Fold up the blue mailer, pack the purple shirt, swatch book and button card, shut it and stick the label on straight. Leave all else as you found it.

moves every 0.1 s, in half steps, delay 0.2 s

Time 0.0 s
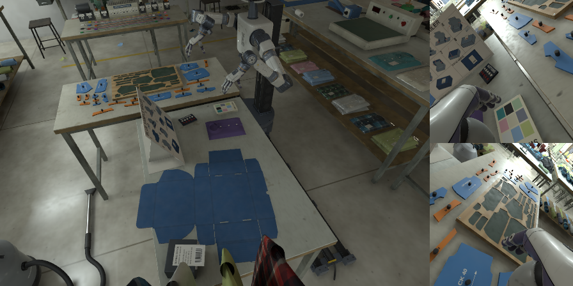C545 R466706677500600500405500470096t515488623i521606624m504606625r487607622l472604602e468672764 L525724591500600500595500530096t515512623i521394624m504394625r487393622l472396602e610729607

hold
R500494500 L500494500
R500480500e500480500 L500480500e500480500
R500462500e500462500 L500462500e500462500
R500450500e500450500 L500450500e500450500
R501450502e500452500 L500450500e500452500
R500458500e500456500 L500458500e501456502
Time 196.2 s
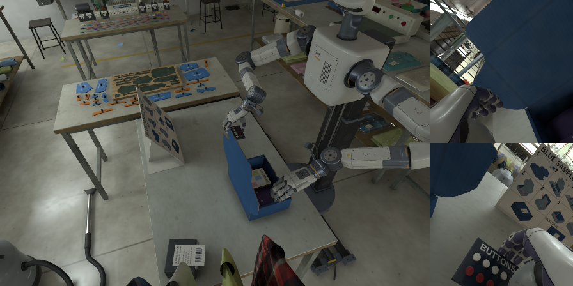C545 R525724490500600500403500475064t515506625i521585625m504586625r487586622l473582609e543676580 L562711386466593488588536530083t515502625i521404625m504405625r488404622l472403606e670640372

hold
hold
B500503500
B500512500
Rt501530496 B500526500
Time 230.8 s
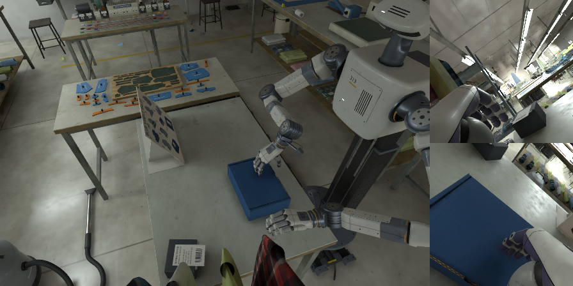C545 R558730431511599504405512471082t515498624i521596626m504594626r488596622l473597606e570691519 L548722357424564491563577508025t515473624i521434625m504433625r487433622l472431609e662673322

R474470517498470501500t500503500i500497500m500496500r500495500l500497501e483464543
R473472519498466501500m500495500l500498501 L500498500
R473472519498466501500t500503500i500497500m500495500r500495500l500496501 Lt500501500i500499500m500499500r500499500l500499500
R475472520497466503500t500503500m500495500
R475474520497468503500i500497500m500495500r500495500l500495501 L500498500
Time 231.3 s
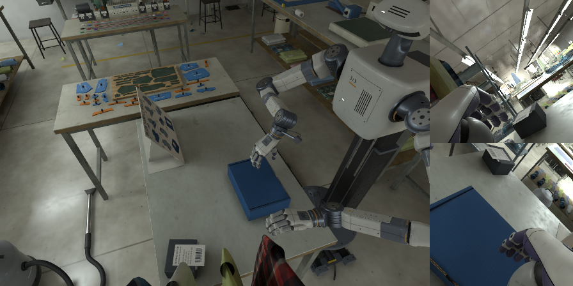C545 R554720434510599505413511451072t515505625i521591626m504591625r488590622l473592608e566684527 L548721357424564491563577508026t515474624i521433625m504432625r487432622l473430609e662673322

R473474519498468501500t500503500i500497500m500495500
R473474519498466501500t500503500m500495500r500495500l500496500 L500498500
R474474517498466501500t500503500i500497500m500496500 L500498500
R474472517498466501500t500503500i500491500m500495500r500495500l500497500 Lt500501500l500499500
R473474519498468501500t500503500i500497500l499497500 L500498500
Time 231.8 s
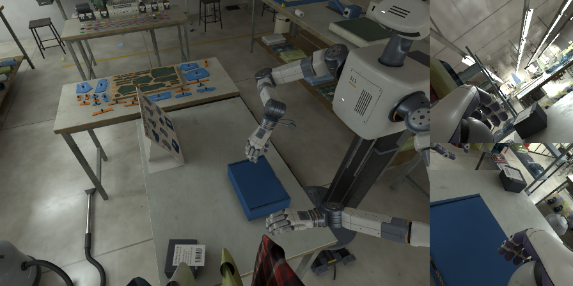C545 R547714439507600505430508429061t515509625i521586626m504584625r488584622l473585610e565676536 L548720357424564491563577508028t515474624i521432625m504432625r487431622l473429609e662673322

R473474519498468501500t500503500i500496500m500495500r500495500l499496500 L500498500
R473474519496466501500t500504500i500495500m500496500l500496500
R473474519498466501500t500509500i500495500m500495500r500495500l500496500 L499498502i500499500m500499500r500499500
R475474520497466503500t500504500i500494500m500496500l500496500 L499498502
R476474518497468503500t500504500i500493500m500495500r500495500l500496500 Lt500501500l500499500
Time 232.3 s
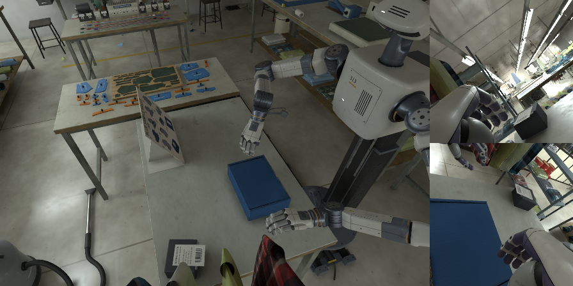C545 R541707443504600504453506412050t515513625i521579626m504577625r488577622l472580609e565670543 L548720357424564491563577509029t515475624i521432625m504432625r487431622l473428609e662673322

R473472519498466501500t500505500l500496500 L500498500
R473474519498466501500i500494500m500495500r500495500l500496500 Li500499500m500499500r500499500
R473474519498466501500t500506500l500496500 L501498498
R476476518498470501500t500502499i500497499m500499499l500497500
R484484512498480501500t500507498i500496498m500498499l500498500 L500498500
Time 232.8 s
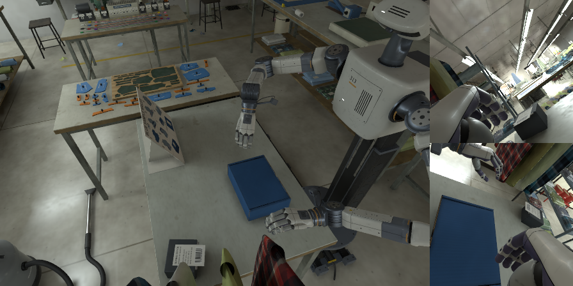C545 R534701448501600503480503402033t515522625i521570626m504570625r488571622l473573609e564665546 L548719357424564491563577508030t515476624i521431625m504430625r487430622l473428609e662672322

R494494505t500502500i500500499m500499500
R500498500500498500500i500501501
R500500500i500502501
hold
L496500499498500499500
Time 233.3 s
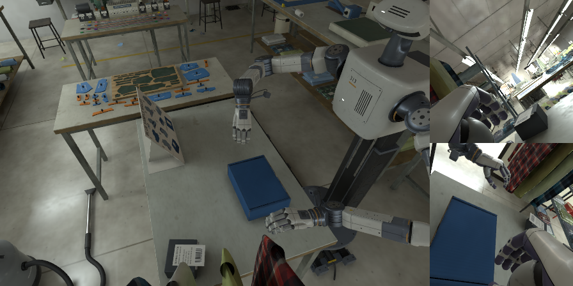C545 R531697450500600501494501400026t515526624i521567625m504567625r488568622l473570609e564663546 L548719357424564491563577508031t515476624i521430625m504430625r487429622l473428609e662672321

L487502496497502497500
L465502491493502496500
L440502484490502493500e473522513
Re498492501 L415500476486504492500e464536523
L400496470486506490500e455544530
L391488467488506492500e447546536
